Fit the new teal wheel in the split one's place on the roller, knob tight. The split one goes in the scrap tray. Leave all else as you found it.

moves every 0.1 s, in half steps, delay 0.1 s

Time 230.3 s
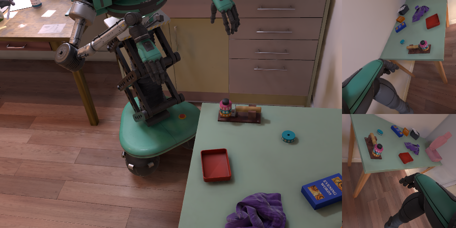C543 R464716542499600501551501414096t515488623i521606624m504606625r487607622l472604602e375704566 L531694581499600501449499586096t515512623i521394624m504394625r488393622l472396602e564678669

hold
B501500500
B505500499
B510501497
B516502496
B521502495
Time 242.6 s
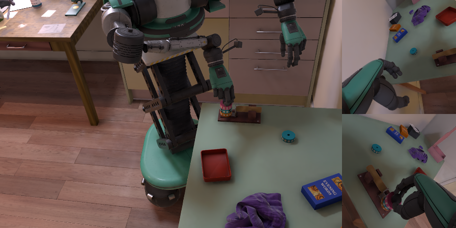C543 R528733513500600500545500411018t514531623i524564625m506564625r490541558l478541552e443655498 L588709535500600500481500598054t515488624i524419626m506419625r490459566l479461560e599659643

R496500501500398500500e418482495
R496500499500404500500m499488495r500501499
R498500501500412500500e460474505
R498500499502422499500
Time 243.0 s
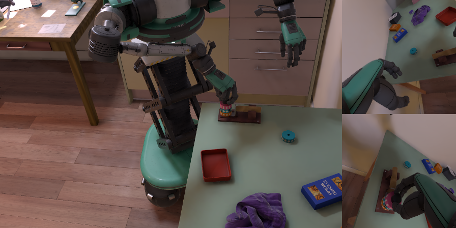C543 R527733514499600499594500466018t515531624i524564625m506564625r490542556l478541551e429650498 L588709535500600500481500598054t515488624i524419626m506419625r490459566l479461560e599660643

R498500499502434499500
R501500496502444499500
R501500496499446498500e487542491
R501500498499440498500e477596483
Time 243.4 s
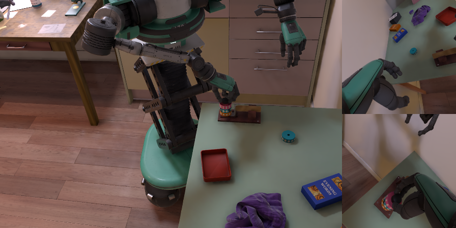C543 R527733513500600500598500518018t515531624i524564625m505564625r490542556l478541551e428650498 L588709535500600500481500598054t515488624i524419626m506419625r490459566l479461560e599660643

R497498497500436500500e484606488
R497500497500428500500
R499500498498412501500
R500500500498398501500
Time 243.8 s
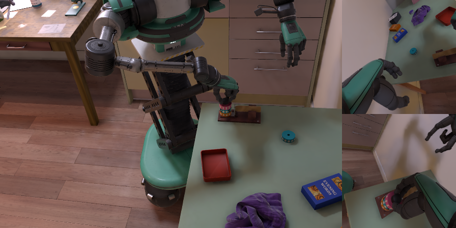C543 R526734513499600500580500559018t515531624i524564625m505564625r490542556l478541551e430668496 L588709535500600500481500598054t515488624i524419626m506419625r490459566l479461560e599659643

R500500500500392500500e585528506
R500500500500388500500
R500500500500388500500e603504520
R500500500498388501500
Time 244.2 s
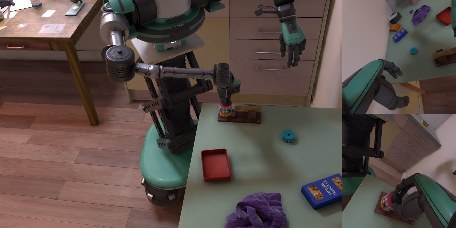C543 R527733512500600500513500599018t514531624i524564625m505564625r490542556l478541551e449672499 L588709535500600500481500598054t515488624i524419626m506419625r490459566l479461560e599660643

R500500500498388501500e596484534
R500500500496388501500
R500500500496388501500
R500500500496388501500e555504533
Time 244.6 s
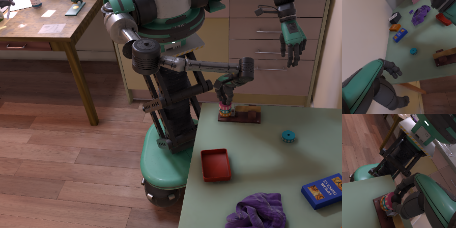C543 R527733512501600501436500577018t515531624i524564625m505564625r490542556l478541551e467670506 L588709535500600500481500598054t515488624i524419626m506419625r490459566l479461560e599660643

R499500498496388501500
R499500498496402501500
R500500500496444501500
R499500498496480501500
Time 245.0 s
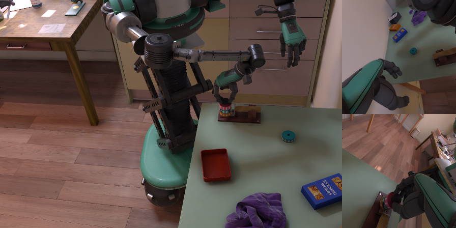C543 R527733513500600501401500514018t515531624i524564625m505564625r490542556l478541551e473670509 L588709535500600500481500598054t515488624i524419626m506419625r490459566l479461560e599659643

hold
hold
R498500499498504501500t502517495i499490497m500493497r500501500
R498500499498506501500t500504499i500498499m500498499r500501500
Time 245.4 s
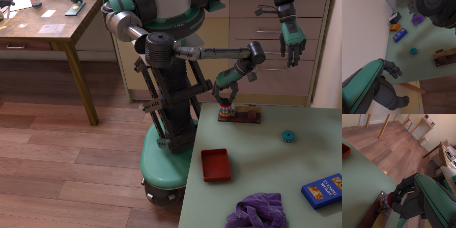C543 R528733512500600500401500511018t515531624i524564625m505564625r490542556l478541551e473669510 L588709535500600500481500598054t515488624i524419626m506419625r490459566l479461560e599659643

R498500499500508500500t500499500i500501500m500501500r500499500
R498500499500510500500t500499500i500502500m500502500r500499500
R498500499500520500500t501499500i500502500m500502500
R500500500500534500500t501499500i500503500m500503500
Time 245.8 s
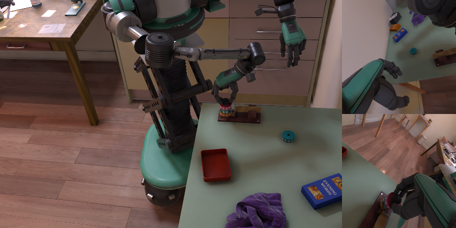C543 R527733512500600500402500521023t514528624i524566625m505566625r490542556l478541551e473670509 L588709535500600500481500598054t515488624i524419626m506419625r490459566l479461560e599659643

R498500501500556500500t501495500i500505500m500505500r500499502l500499501e488508493
R498500499499576498500t501494500r500499506l501497503
R498498499499592498500m501503500l501498505
R498498501502602499500t500498500e447516471
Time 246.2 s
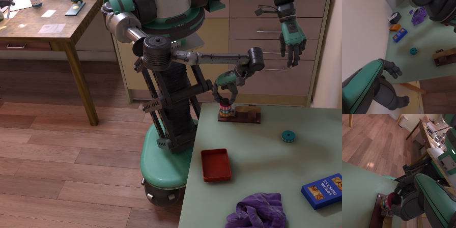C543 R527733512500600499420501560033t515523624i524570625m505570625r491540560l479539553e468673506 L588709535500600500481500598054t515488624i524419626m506419625r490459566l479461560e599659643

R498500501502608499500r500500502l500500502
R498498501502610499500r500500502l500500502e416512465
R496498501501610498500t500501500
R497498503501608498500r499500502l500500502e395504473
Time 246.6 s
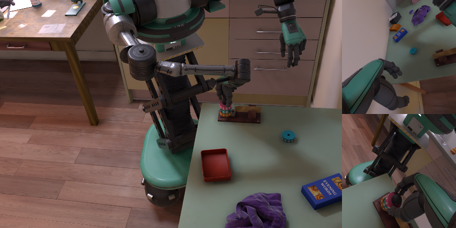C543 R527733512499600499498501600034t515522624i524571625m506571625r491541564l479539557e450676499 L588709535500600500481500598054t515488624i524419626m506419625r490459566l479461560e599659643

R499498502501608498500r499500502
R501498502501608498500r500500502l500500502e401490487
R501498502501606498500
R501498502499604498500
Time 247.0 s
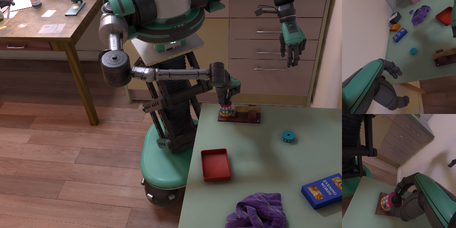C543 R527733513499600500563501578034t515522624i524571625m506571625r490541566l478539559e430674496 L588709535500600500481500598054t515488624i524419626m506419625r490459566l479461560e599660643

R501498504499592498500e446460500
R502498506501582498500
R501500504501576498500
R501500502500572500500
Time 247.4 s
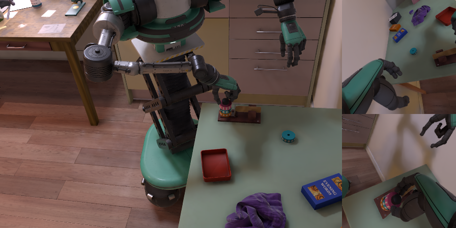C543 R527733513500600500598500522034t515522624i524571625m506571625r490541566l478539560e422666496 L588709535500600500481500598054t515488624i524419626m506419625r490459566l479461560e599660643

R501500502500570500500
R501498502502572499500
R502498501502580499500
R504498499500588500500e547518498
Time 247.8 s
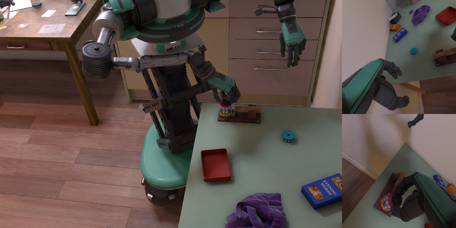C543 R527733513500600501592501461034t515522624i524571625m506571625r490541566l478539560e425668496 L588709535500600500481500598054t515488624i524419626m506419625r490459566l479461560e599660643

R504500499500596500500
R504500499500602500500e586520504
R502502499500606500500
R502500499501608502500
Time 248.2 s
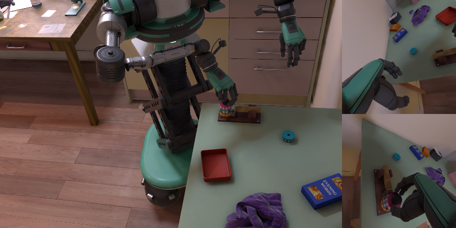C543 R528733513501600501542500409034t515522624i524571625m506571625r490541566l478539560e441673497 L588709535500600500481500598054t515488624i524419626m506419625r490459566l479461560e599659643

R500500500501610502500e600526525
R500500500501610504500e599490527
R500502500501610504500e591458529
R500500500501610504500e581446532
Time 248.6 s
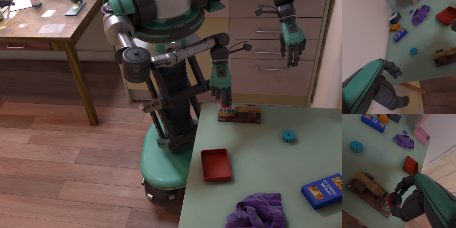C543 R528733513501600500473501404034t515522624i524571625m506571625r490541566l478539560e460672502 L588709535500600500481500598054t515488624i524419626m506419625r490459566l479461560e599660643

R498498499501610502500e567462532
R498498499502608501500e549488526
R499498498502576501500
R499500498502532501500e512500507
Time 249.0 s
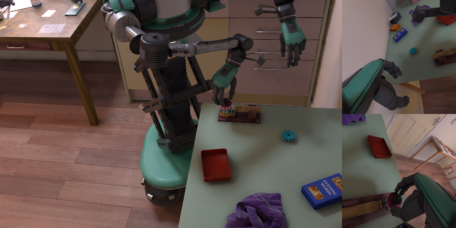C543 R528733512500600500411500454034t515522624i524571625m506571625r490541566l478539560e471669508 L588709535500600500481500598054t515488624i524419626m506419625r490459566l479461560e599660643

R500498500500506500500
hold
Rt500501500
R499500502t500506500i500494500m500494500
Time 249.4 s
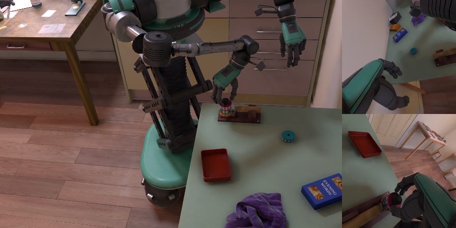C543 R528733512500600500410500457034t515522624i524571625m506571625r490541566l478539560e471668508 L588709535500600500481500598054t515488624i524419626m506419625r490459566l479461560e599660643

R497500503500496500500t500510500i500490500m500489500
R497500503t500505499i499498500m500499500
R499500502t500511497i499496498m500496498r500500497l501501498
Rt501519493i498493497m499493496
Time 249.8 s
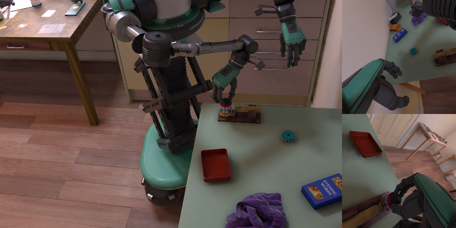C543 R527733513500600500411500455023t516528624i524565625m506566625r490541566l478539559e471668508 L588709535500600500481500598054t515488624i524419626m506419625r490459566l479461560e599660643

Rt501521493i499490497m499491496r500500497l501501497
R499500502500470500500t501519494r500500497e490504494
R499498502500428500500i499490497m500491497l500500498
R499498502500400500500r500500497l500500498
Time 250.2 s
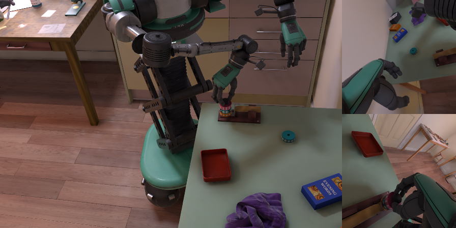C543 R528733513500600500419500442019t516531623i524565625m506565624r490541562l479540556e469667506 L588709535500600500481500598054t515488624i524419626m506419625r490459566l479461560e599659643

R499498502499392498500r500500497l500500498
R499498504498390499500
R499498504498390501500r500501497l500501498e433460475
R499498502500390500500
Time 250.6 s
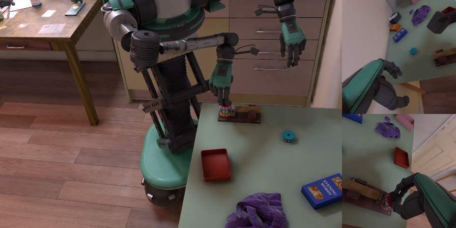C543 R527733513500600500485500401019t516531623i524565625m506565624r490541559l479540554e457659501 L588709535500600500481500598054t515488624i524419626m506419625r490459566l479461560e599659643

R499500502500392500500e413466478
R499500502500392500500r499501499l500501498
R499500502500394500500e410480489
R498498501500398500500
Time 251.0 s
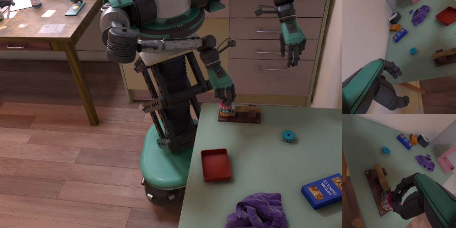C543 R527733514499600500561500421019t515531623i524565624m506565624r490542557l478541552e438654497 L588709535500600500481500598054t515488624i524419626m506419625r490459566l479461560e599660643

R496500501500404500500e434478501
R496500501500412500500
R496500501502420499500
R498500501502430499500
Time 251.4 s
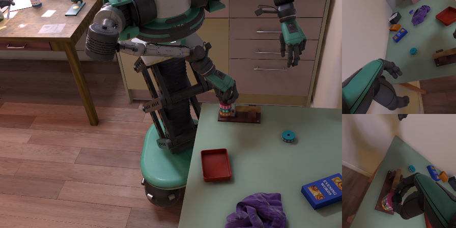C543 R527733514499600499598501478018t515532623i524565624m506565624r490542557l478542551e429648498 L588709535500600500481500598054t515488624i524419626m506419625r490459566l479461560e599659643

R499500498502442499500
R499500498500448500500e492526494
R499498498500444500500e479576485
R499498498500436500500e479604485
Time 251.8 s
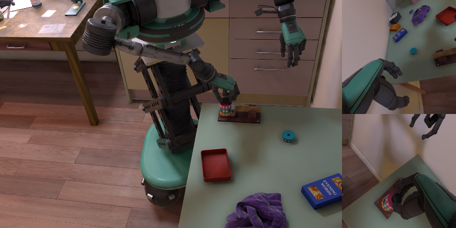C543 R527733514499600500596501527018t514532623i524565625m506566624r490542557l478542551e427653497 L588709535500600500481500598054t515488624i524419626m506419625r490459566l479461560e599659643

R497500497499432498500e500598492
R498500499500418500500
R498500501500402500500
R500500500500392500500e582532505
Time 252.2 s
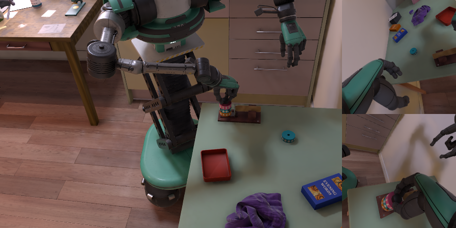C543 R526733513500600500571501571018t514532623i524565625m506566624r490542557l478542551e432670496 L588709535500600500481500598054t515488624i524419626m506419625r490459566l479461560e599659643

R500500500500390500500
R500500500498390501500
R500500500498390501500e602498524
R500500500498390501500e602480530
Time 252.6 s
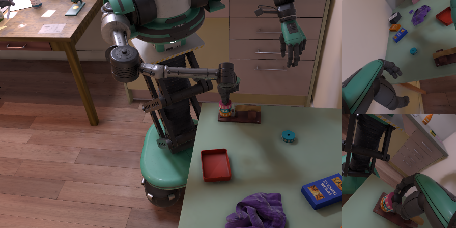C543 R527733513501600501498500600018t514532623i524564624m506566624r490542557l478542551e453672500 L588709535500600500481500598054t515488624i524419626m506419625r490459566l479461560e599659643

R500502500496390501500
R498502501496388501500t504518494i498490497r500501499
R498502501496388501500e561504533
R499500498496390501500
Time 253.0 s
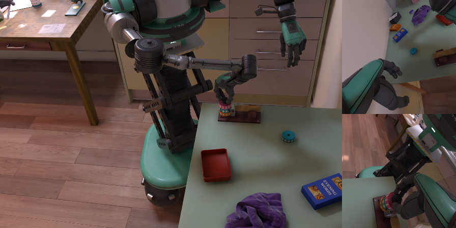C543 R527733513501600501419500559018t516531624i524564624m506565624r490543556l478542551e469671507 L588709535500600500481500598054t515488624i524419626m506419625r490459566l479461560e599659643

R499500498494396502500
R499502498494430502500
R499502498496472501500
hold
